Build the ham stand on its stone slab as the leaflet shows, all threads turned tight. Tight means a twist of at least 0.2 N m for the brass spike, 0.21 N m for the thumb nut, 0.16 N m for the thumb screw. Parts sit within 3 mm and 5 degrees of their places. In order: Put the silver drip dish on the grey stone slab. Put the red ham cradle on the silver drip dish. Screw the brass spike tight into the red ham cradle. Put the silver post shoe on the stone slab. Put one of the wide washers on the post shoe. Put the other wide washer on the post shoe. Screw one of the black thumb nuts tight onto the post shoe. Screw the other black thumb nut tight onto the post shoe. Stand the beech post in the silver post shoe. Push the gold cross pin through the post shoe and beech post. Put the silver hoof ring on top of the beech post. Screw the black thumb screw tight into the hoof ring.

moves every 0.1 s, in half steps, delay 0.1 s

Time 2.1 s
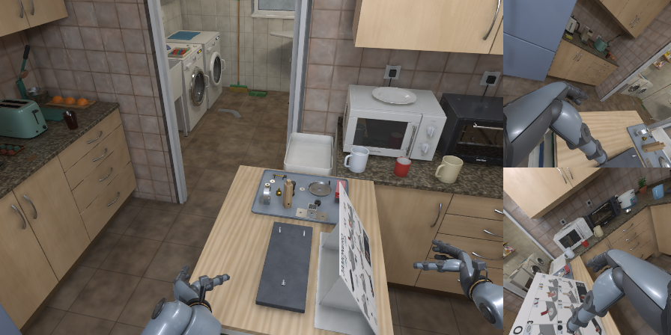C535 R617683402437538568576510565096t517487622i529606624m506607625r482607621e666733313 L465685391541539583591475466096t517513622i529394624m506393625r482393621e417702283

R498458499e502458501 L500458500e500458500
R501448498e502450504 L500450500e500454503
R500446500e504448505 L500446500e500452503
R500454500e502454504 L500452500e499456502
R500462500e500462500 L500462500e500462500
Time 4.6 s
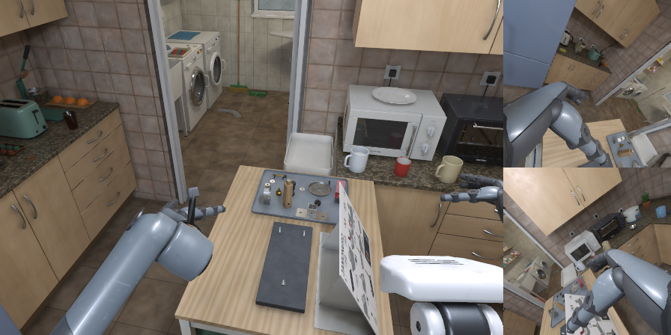C535 R617625402437538568576510565096t517487622i529606624m506607625r482607621e667675314 L465628391541539583591475466096t517513622i529394624m506393625r482393621e417644284

R500458500e500458500 L500458500e500458500
R500458500e500458500 L500458500e500460500
R500458500e500460500 L500458500e500460500
R500458500e500458500 L498458499e501458498
R500460500e501460498 L498460499e501458498
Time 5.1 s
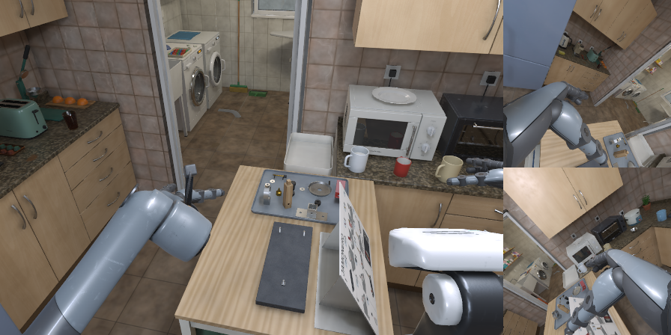C535 R617614402437538568576510565096t517487622i529606624m506607625r482607621e667664314 L465616391541539583591475466096t517513622i529394624m506393625r482393621e417633284

R501462498e500464497 L501464498e500462500
R501468498e496468495 L501468498e500466497
R500476500e496476495 L500476500e500472497
R498486499e498484496 L500484500e501480498
R498494499 L500492500
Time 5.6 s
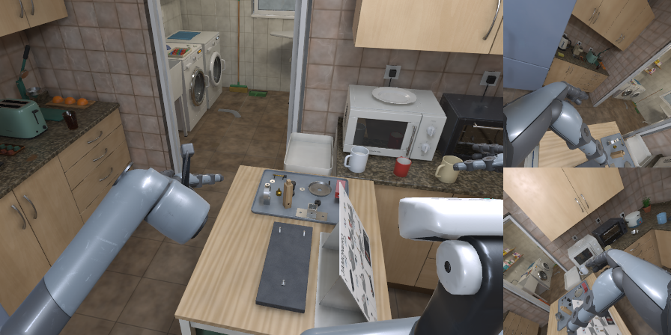C535 R617605402437538568576510565096t517487622i529606624m506607625r482607621e666655313 L465607391541539583591475466096t517513622i529394624m506393625r482393621e417623283

hold
hold
hold
R500498500
R494496501500498503500
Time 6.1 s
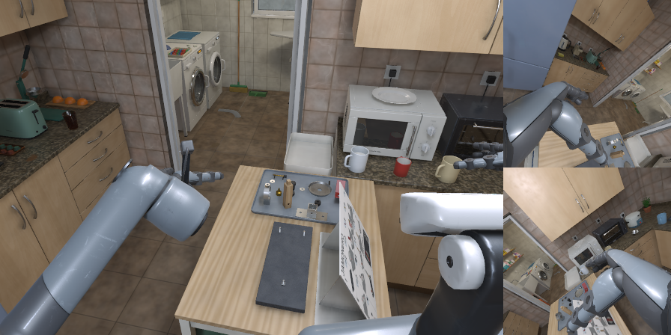C535 R617604402437538568576510565096t517487622i529606624m506607625r482607621e666654313 L465606391541539583591475466096t517513622i529394624m506393625r482393621e417622283

R483494500499494504500
R469492503500488507500e503490507
R454490502500484514500e503488509
R441486501498478520500e504486515
R429482497497474525500e505484518
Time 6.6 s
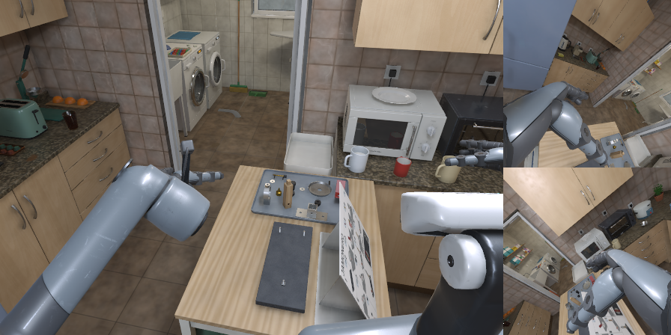C535 R609602402428533561568516572096t517487622i529606623m506607625r482607621e667652315 L465606391541539583591475466096t517513622i529394624m506393625r482393621e417622283

R420478493496472531500e503480519
R413474488492468536500e502476521
R410470486486466541500e504474525
R412464483481466548500e503466524
R415458482475466553500e503464524
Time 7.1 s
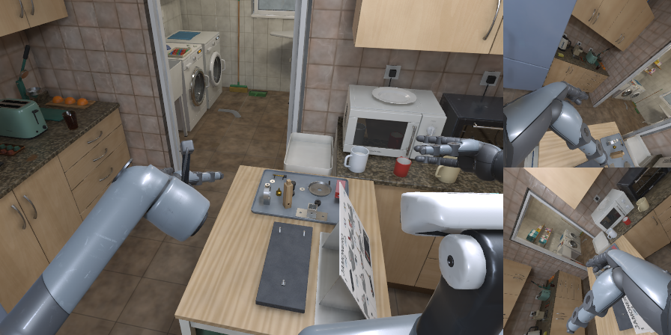C535 R585595399407509535536540584096t517487622i529606623m506607625r482607621e668646320 L465606391541539583591475466096t517513622i529394624m506393625r482393621e417622283

R423452485466468559500e503460524
R434448493458472564500e503460524 L500500500
R449444506450478568500e501460523
R467442523444484570500e500452517
R485444546436492575500e499450516
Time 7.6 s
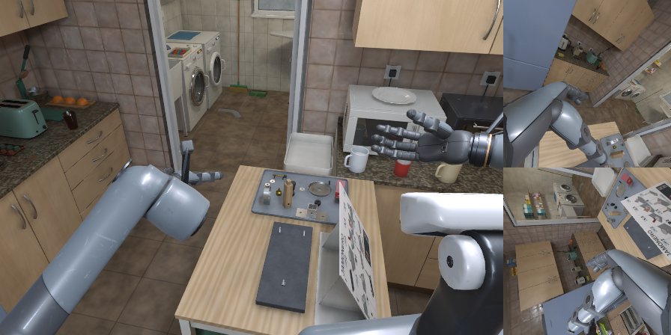C535 R567579397409462517482574565096t517487622i529606623m506607625r482607621e669634327 L465606391541539583591475466096t517513622i529394624m506393625r482393621e417622283

R506450568430500576500e500450510
R527458587425508577500e501450506
R545466597425512577500e500450500
R552476590425512577500e500456497
R549482573427510573500
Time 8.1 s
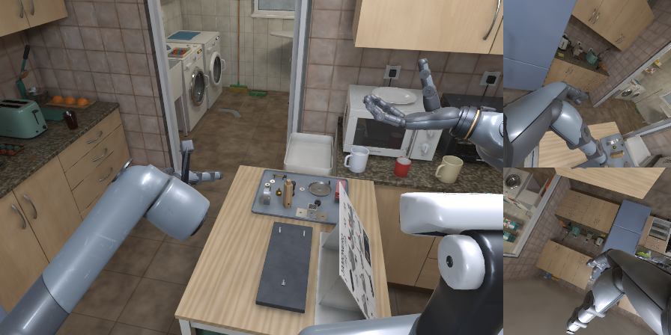C535 R574567419451434556428567517096t517487622i529606623m506607625r482607621e669620329 L465606391541539583591475466096t517513622i529394624m506393625r482393621e417622283

R538486553428504572500
R529494539429498570500
R523504533430496569500
R520516534429496567500
R519526533428498565500
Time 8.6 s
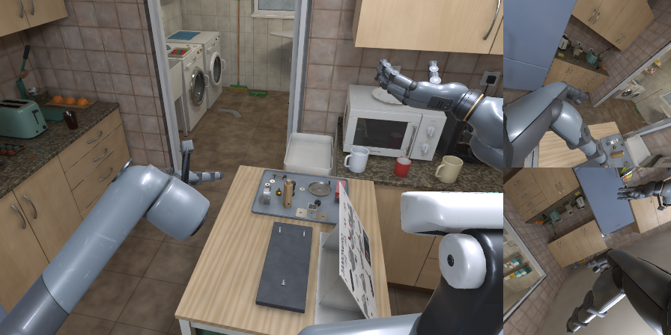C535 R585566434487466593401508489096t517487622i529606623m506607625r482607621e668613330 L465606391541539583591475466096t517513622i529394624m506393625r482393621e417622283

R517536529428500562500e497478493
R513544524430500559500e499486494
R510558521426502558500e498484496
R507556515428504555500e498484496
R503560507431504550500e499486494
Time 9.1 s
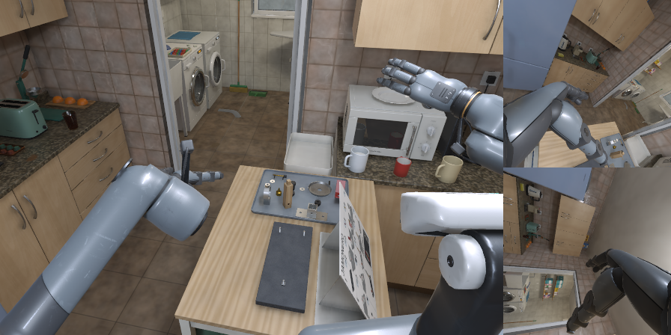C535 R589580441490526596414449505096t517487622i529606623m506607625r482607621e667608328 L465606391541539583591475466096t517513622i529394624m506393625r482393621e417622283

R500560500435504548500e498488496
R499560494438506544500e499484492
R495556489441506539500e499484492
R493552485445506537500
R491548482447506534500
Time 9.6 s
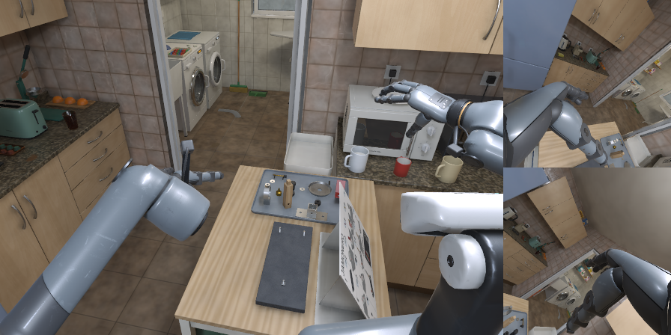C535 R588597439472568568442432544096t517487622i529606623m506607625r482607621e667604327 L465606391541539583591475466096t517513622i529394624m506393625r482393621e417622283

R492544480451504529500
R490538479457504526500e499490494
R492532480462504523500e498490496
R491526482467504519500e498490496
R493522483473504515500
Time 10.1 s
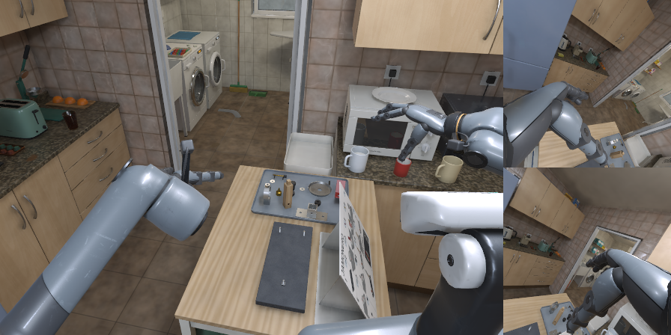C535 R585608433454580538461444573096t517487622i529606623m506607625r482607621e667602325 L465606391541539583591475466096t517513622i529394624m506393625r482393621e417622283

R493516485478502511500
R495512489483502507500
R497508493489502505500
R498504496
hold
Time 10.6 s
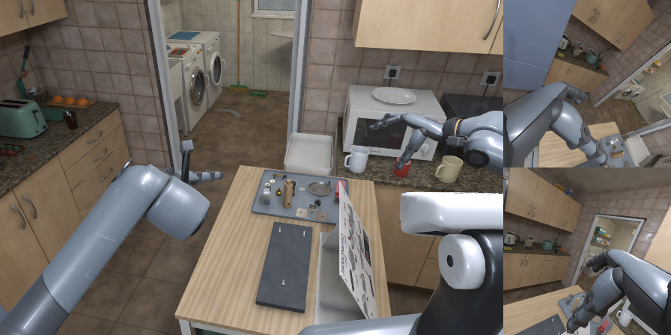C535 R583612430448581526467453582096t517487622i529606623m506607625r482607621e667601325 L465606391541539583591475466096t517513622i529394624m506393625r482393621e417622283

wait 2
L503500500
L507504500498502496500
L517508500497506491500
L526510498495510487500
L535512495492514480500
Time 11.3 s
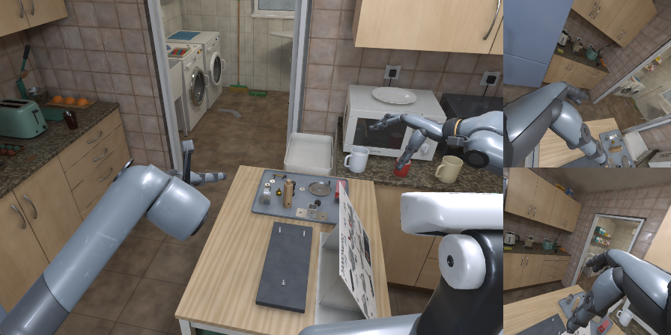C535 R583612430448581526467453582096t517487622i529606623m506607625r482607621e667601325 L468607391545538581589471464096t517513622i529394623m506393625r482393621e417622283

L543512494490516476500
L552512492489516470500
L558510490487518466500
L564508486485520463500
L567502484482522456500
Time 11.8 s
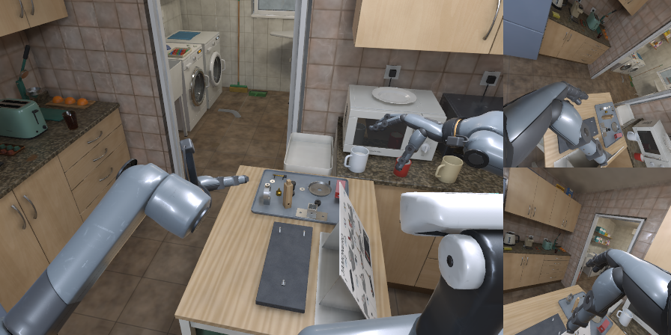C535 R583612430448581526467453582096t517487622i529606623m506607625r482607621e667601325 L482610388566531568571445457096t517513622i529394623m506393625r482393621e417622285

L568494479479522449500
L568484476477522445500
L566474475475520441500
L560464476471518436500
L554452479469516432500
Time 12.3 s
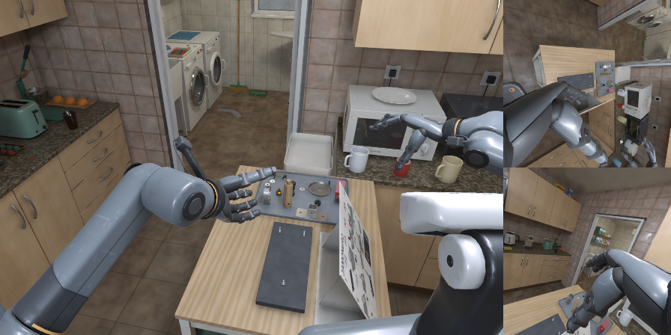C535 R583612430448582526467453582096t517487622i529606623m506607625r482607621e667601325 L501605382586505550526411463096t517513622i529394623m506393625r482393621e417622288

L542442485464514429500
L529434493461512427500
L517430504458508424500
L503428517454506422500
L487430530449502423500e500502514
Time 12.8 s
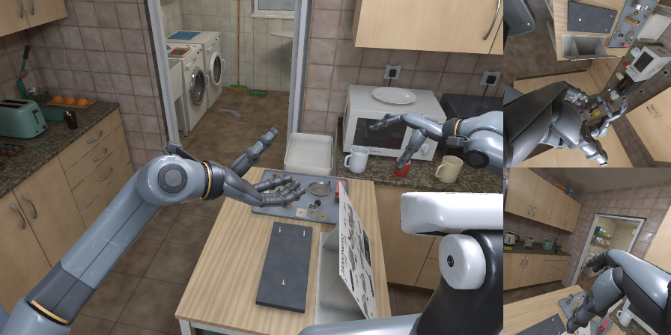C535 R583612430448581526467453582096t517487622i529606623m506607625r482607621e667601325 L509587380580464548460408498096t517513622i529394623m506393625r482393621e417623292

L475434543444500422500e499496512
L468442556440496424500
L460450567435494425500
L456466577431492428500e502490521
L457480582427492430500e500484517
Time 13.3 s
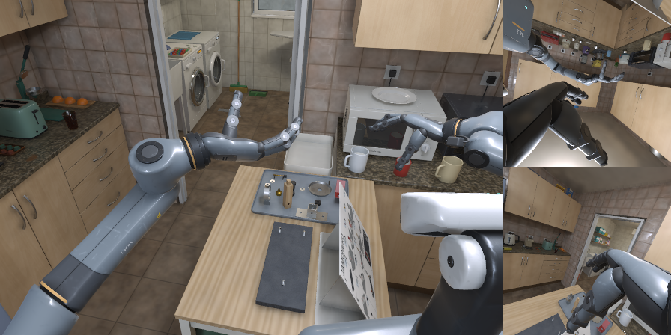C535 R583612430448581526467453582096t517487622i529606623m506607625r482607621e667601325 L500571395547453575412466534096t517513622i529394623m506393625r482393621e417621297

L460496582423490432500e502484518
L464510580419490434500e502482518
L467526575419490438500e505474518
L472538565418488443500e504474512
L476548556417488445500e505472511
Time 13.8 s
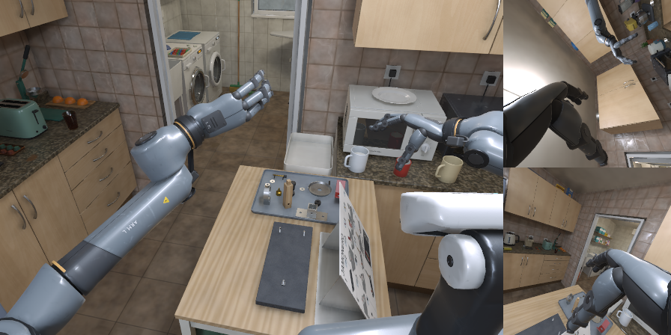C535 R583612430448581526467453582096t517487622i529606623m506607625r482607621e667601325 L490575417523499597413544521096t517513622i529394623m506393625r482393621e418615302

L478554546420488447500
L479558534425486450500e505474503
L482560522427484454500e504478501
L485562511432486458500e504480498
L486556502437486461500e503480495
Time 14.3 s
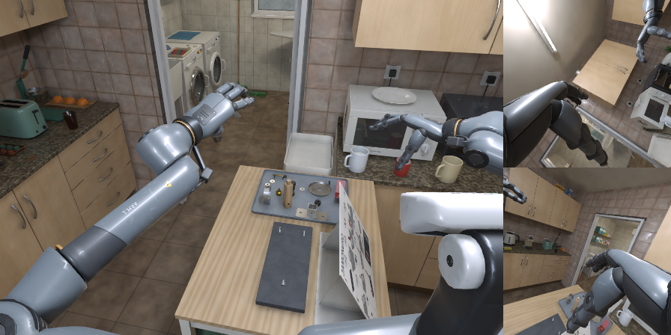C535 R583612430448582526467453582096t517487622i529606623m506607625r482607621e667601325 L484592426525555580444575466096t517513622i529394623m506393625r482393621e419608304

L491552496442486464500e503480495
L494548491448488469500e503484495
L495542487455490474500e503486492
L495536487461490475500e503488492
L498528486466490479500e503488495
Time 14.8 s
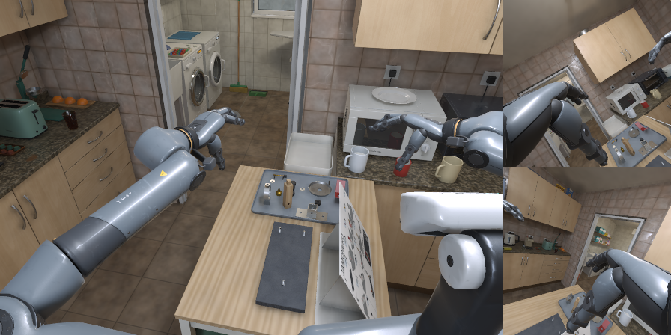C535 R583612430448582526467453582096t517487622i529606623m506607625r482607621e667601325 L482607424538578550472561426096t517513622i529394623m506393625r482393621e420603302

L499522487473492483500e502492497
L501516488479496488500e501494498
L500512493486498493500
L500506497492498497500
hold
